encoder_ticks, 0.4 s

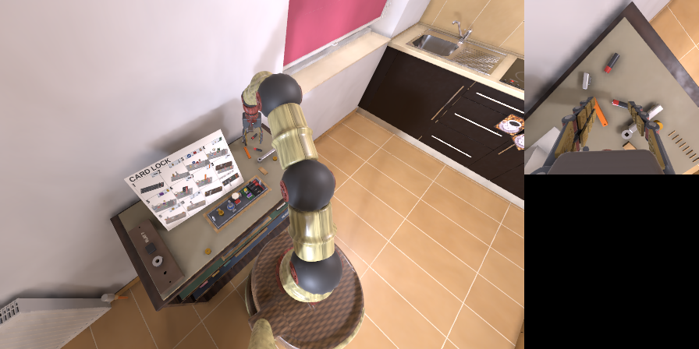R joints 14 40 22 69 0 49 14, 717 -167 81, 0 0 -100, -47 -88 0, 66. Torso joints 257. Base. Camera 41 155 905, 47 -26 -84, -49 -87 0
2205,2500,2299,2829,2051,2611,2211,66,257,0,0,2048

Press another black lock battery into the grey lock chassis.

2212,2558,2269,2759,2048,2652,2004,66,257,0,0,2048
